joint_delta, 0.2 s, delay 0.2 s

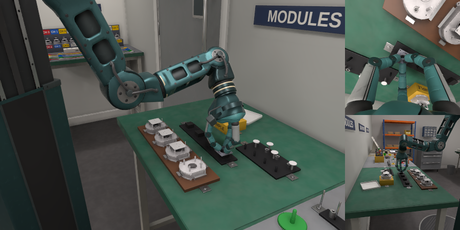R joints -53 15 88 -41 -102 -96, 366 263 39, 0 0 -100, -76 64 0, 12, tips 0 -14 152, 12 7 152, -12 7 151. Torso joints 749. Base. Camera 503 -364 429, -39 82 -42, 91 42 -2

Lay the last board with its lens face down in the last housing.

R500500498500502502502t500498500i501501500m499501500 B500500500
